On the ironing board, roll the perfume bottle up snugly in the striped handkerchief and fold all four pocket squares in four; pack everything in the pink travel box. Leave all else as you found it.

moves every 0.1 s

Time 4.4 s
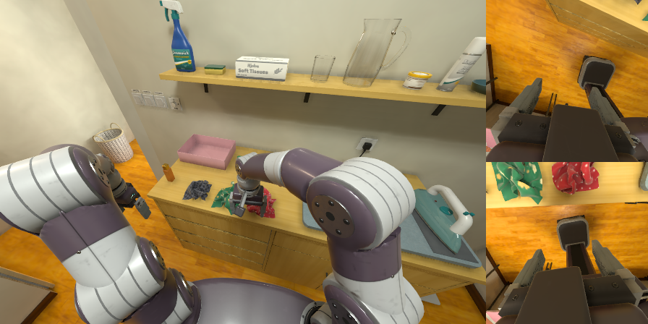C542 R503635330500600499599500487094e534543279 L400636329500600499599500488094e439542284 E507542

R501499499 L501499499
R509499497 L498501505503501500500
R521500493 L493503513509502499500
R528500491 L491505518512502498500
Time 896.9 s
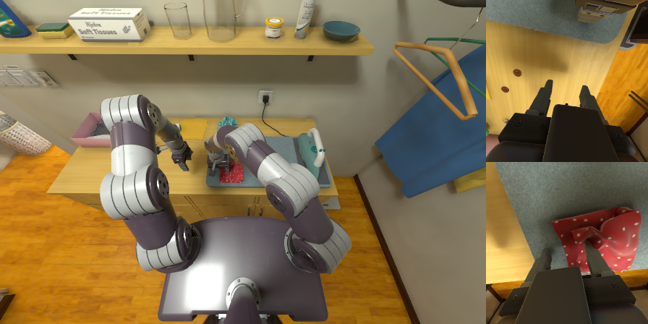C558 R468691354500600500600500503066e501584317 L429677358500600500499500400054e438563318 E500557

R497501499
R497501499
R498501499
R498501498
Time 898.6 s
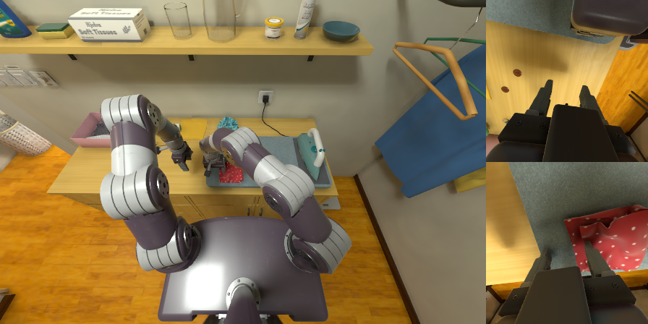C558 R464691355500600500600500503067e498587317 L429677358500600500499500400054e438563318 E500557

R504487492500499502500
R506489488
R508495485
R507498484
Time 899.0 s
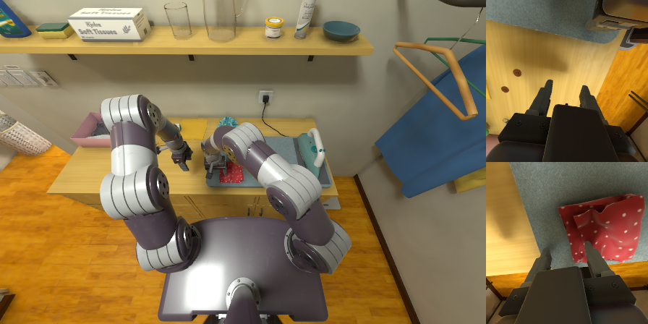C558 R466688349499600500600501504066e500581314 L429677358500600500499500400054e438563318 E500557

R506498485
R503500490
R502502494
R501505496
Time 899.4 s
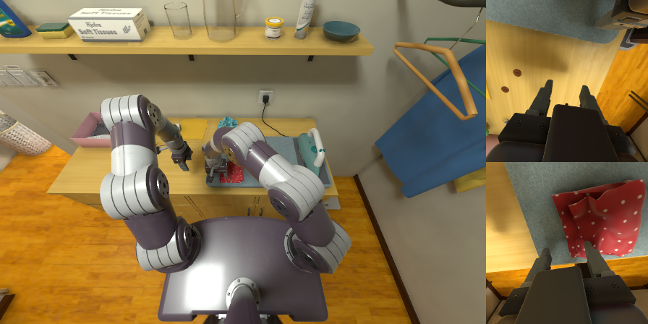C558 R467689346499600500600501503066e500579312 L429677358500600500499500400054e438563318 E500557

R501506497
R501504498
hold
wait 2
R501500499
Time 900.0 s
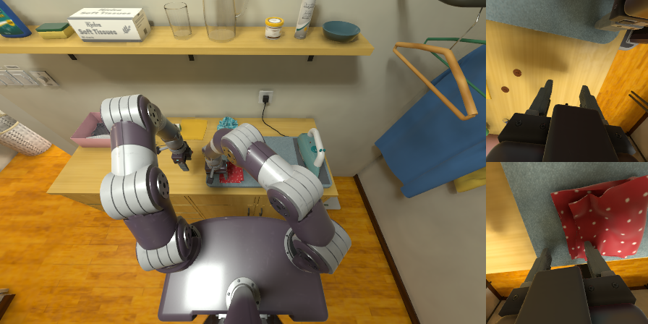C558 R467690346499600500600501504066e499580313 L429677358500600500499500400054e438563318 E500557

R501501499
R501501499
R500501499
R499501499
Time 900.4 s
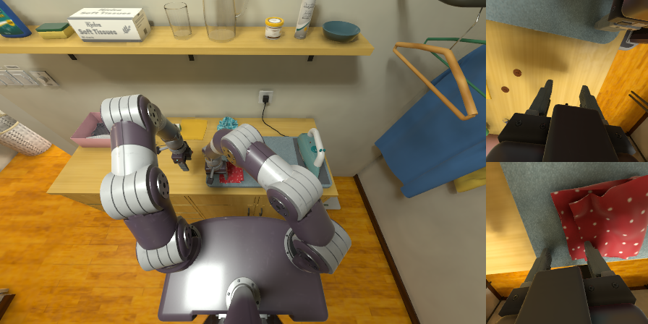C558 R467691346499600500600501504066e499581313 L429677358500600500499500400054e438563318 E500557

R498501499
R497501500
R496502500
R496501500
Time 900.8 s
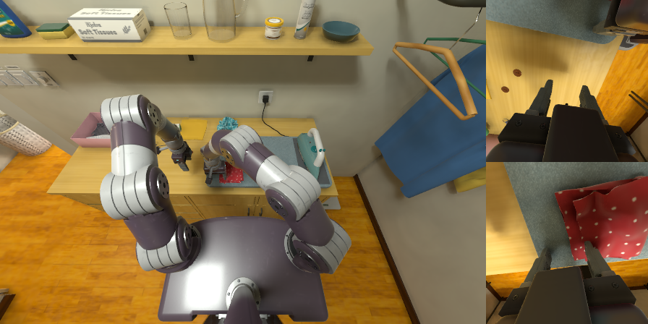C558 R465691346500600500600500504067e498582313 L429677358500600500499500400054e438563318 E500557

R496501500
R496501500
R496501500
R496500500
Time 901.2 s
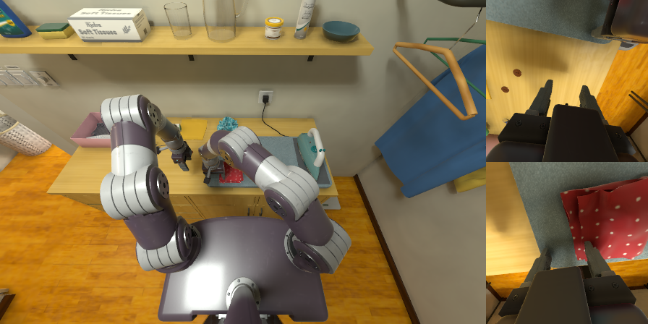C558 R463691346500600500600500504067e497583313 L429677358500600500499500400054e438563318 E500557

R496500500
R496501500
R496500499
R497500499
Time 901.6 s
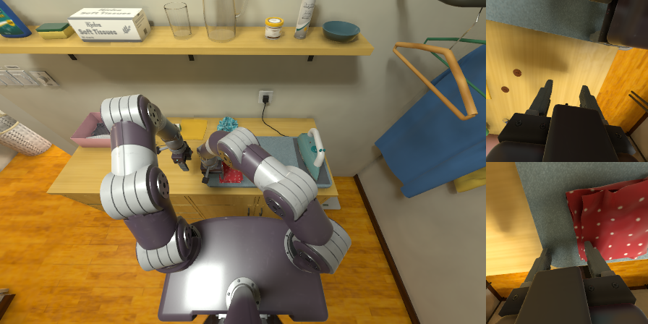C558 R462691346500600500600501504067e496583313 L429677358500600500499500400054e438563318 E500557

hold
hold
hold
hold
hold
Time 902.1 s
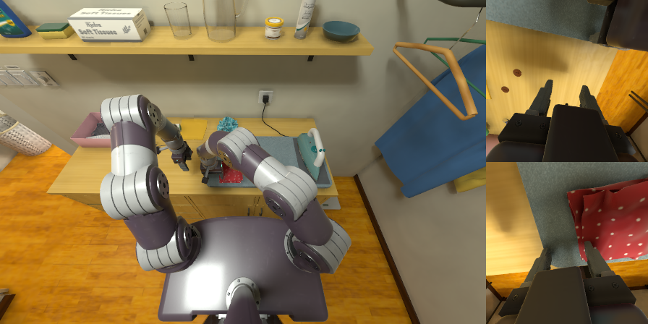C558 R461691346499600500600501504067e496584313 L429677358500600500499500400054e438563318 E500557

R501492499 L501497499
R502484499500501500500 L501496500501499500500
R503480499 L501496500
R504480498500501500494 L501496499
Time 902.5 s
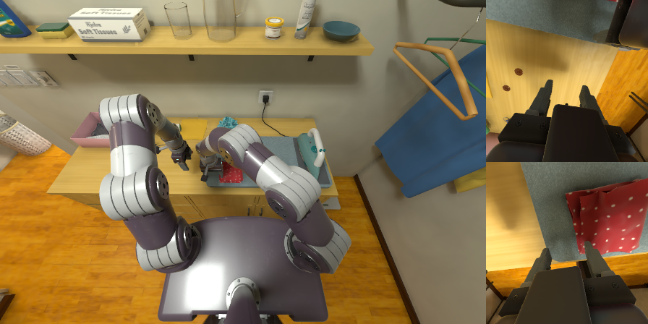C558 R462685346499600500600501503066e498580311 L429676358500600501500501400054e438562317 E500557

R507480499 L501496499
R513480500 L501497499
R521480501 L502497500
R528480501 L504497500
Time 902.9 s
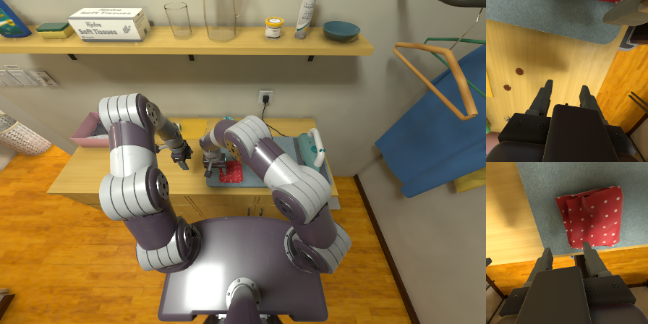C558 R469677347499600500600501502060e502572310 L429675358501600501500501400054e439561317 E500557

R533481501 L505497501500500501500
R536482501 L505498501
R537484500 L505498501
R536485500500499499486 L505498500
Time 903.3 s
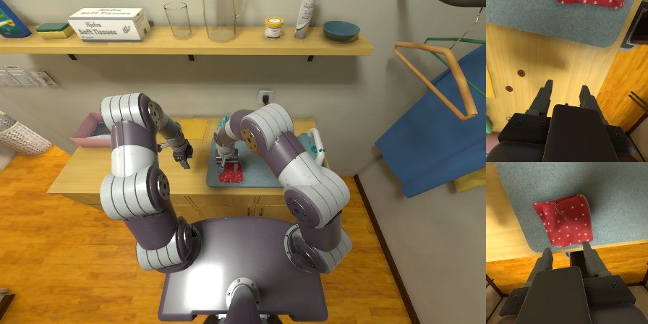C558 R483670347499600500600501502060e511563309 L431674359500600500500500400054e440561317 E500557

R535487499500498499500 L507499501
R534488498500498499500 L509499501
R534488498500497499500 L512499502
R534489498500497499500 L515499502
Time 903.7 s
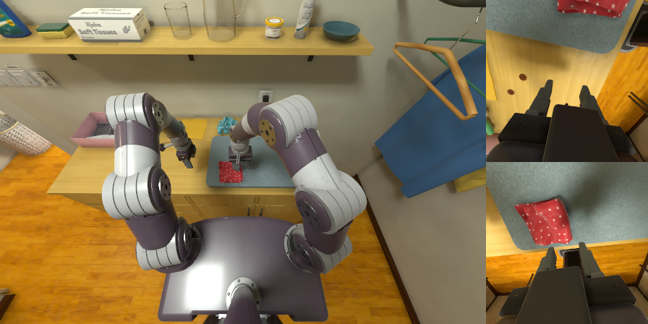C558 R497665347499600500600501506046e520556307 L435674360500600500500500400054e442561318 E500557

R535490497500497499500 L518499502
R535490497500497500500 L520499502
R535490497500497500500 L522499503
R535491496500497499500 L524499503
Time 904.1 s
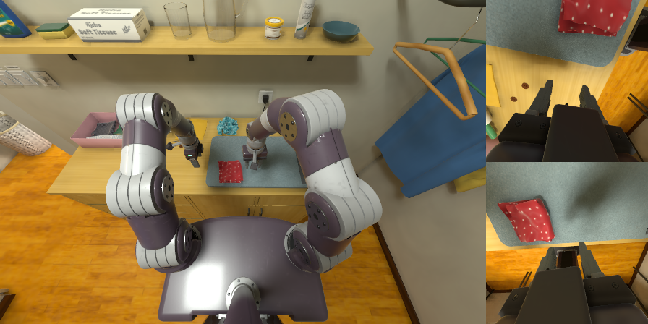C558 R511661346498600500599502510046e529551304 L443674362499600500500500400054e446561319 E500557

R535493496500496499500 L525499503
R535495496500496499500 L525499504
R534496496499497499500 L525499505
R533497496500497499500 L525499505
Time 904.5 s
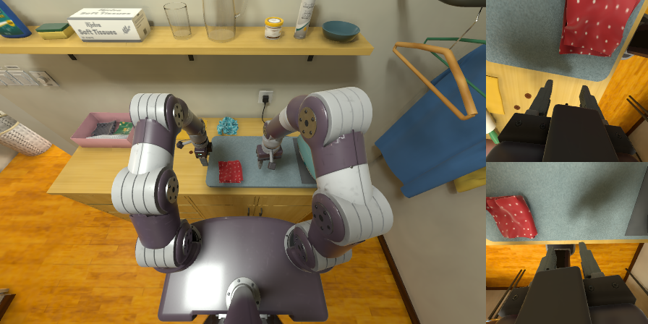C558 R525659345498600500599502515046e536548302 L454674364499600500500500400054e452562320 E500557

R532499495500493499500 L526502505
R531499494500490499500 L528506506
R530500493500489499500 L530510508
R527500493500489499500 L530512508
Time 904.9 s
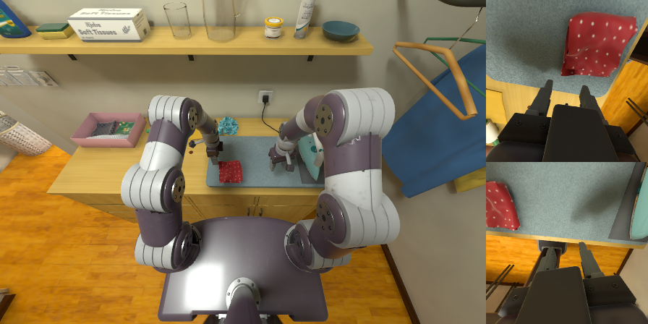C558 R538659343499600500596501529046e542547300 L466677367499600500500500400054e459566322 E500557

R517499495500493499500 L519508505
R507499498500497499500
hold
L499499499500500499500
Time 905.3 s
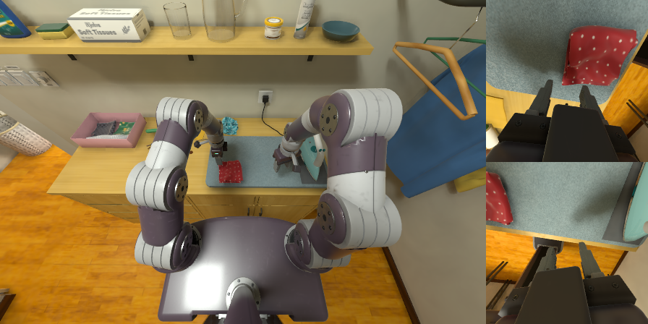C558 R541659342499600500594501533046e544546299 L469679368499600500500500400054e462568324 E500557

hold
hold
L513502498
L526504496499500500500
